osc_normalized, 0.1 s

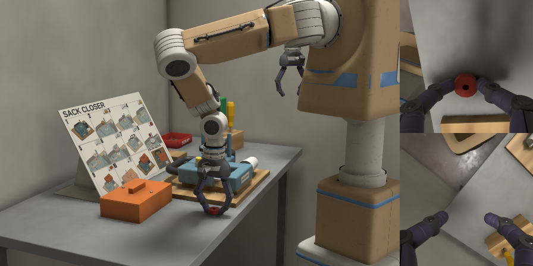R 430 -216 248, 0 0 -100, 48 88 0, 47, tips 0 -32 146, 0 32 147. L 249 339 1, 0 0 -100, 91 41 0, 25, tips 0 20 146, 0 -21 147. Base. Camera -680 1214 512, 73 -65 -23, -67 -75 0

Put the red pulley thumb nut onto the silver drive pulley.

[0.000, 0.000, 0.000, 0.000, 0.000, 0.000, 0.25, 0.000, 0.000, 0.000, 0.000, 0.000, 0.000, 0.005, -0.004, 0.068, -0.001, 0.002, 0.013, 0.85, 0.000, 0.000, 0.000, 0.000, 0.009, -0.002, 0.000, 0.000, 0.000]
